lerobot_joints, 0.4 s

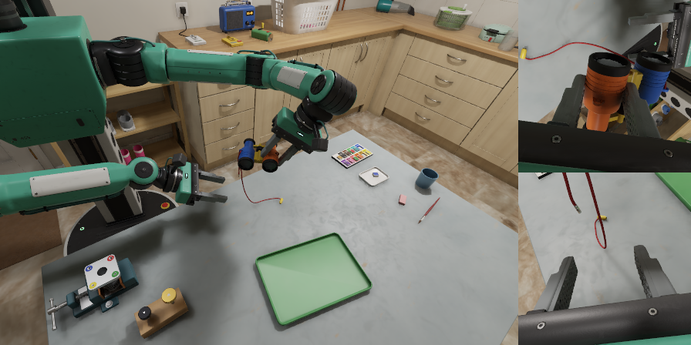R joints 83 -12 -103 84 -148 22 -118, 467 402 107, 18 88 -43, 97 -23 -5, 60. L joints 80 73 -64 79 114 -115 -13, 516 528 230, -25 -43 -87, -41 -76 50, 39. Torso joints 573. Camera 934 281 637, -64 33 -69, 41 91 5
{"right_j1.pos": 83.1, "right_j2.pos": -12.4, "right_j3.pos": -103.4, "right_j4.pos": 83.8, "right_j5.pos": -147.7, "right_j6.pos": 22.4, "right_j7.pos": -118.2, "right_grip.pos": 54, "left_j1.pos": 79.8, "left_j2.pos": 72.7, "left_j3.pos": -63.7, "left_j4.pos": 79.4, "left_j5.pos": 113.8, "left_j6.pos": -115.4, "left_j7.pos": -12.7, "left_grip.pos": 35, "t1.pos": 572.6}

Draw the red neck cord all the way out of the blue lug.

{"right_j1.pos": 81.7, "right_j2.pos": -14.5, "right_j3.pos": -103.2, "right_j4.pos": 80.2, "right_j5.pos": -146.3, "right_j6.pos": 21.7, "right_j7.pos": -120.8, "right_grip.pos": 54, "left_j1.pos": 79.7, "left_j2.pos": 72.6, "left_j3.pos": -63.7, "left_j4.pos": 79.3, "left_j5.pos": 113.8, "left_j6.pos": -115.4, "left_j7.pos": -12.7, "left_grip.pos": 24, "t1.pos": 573.0}
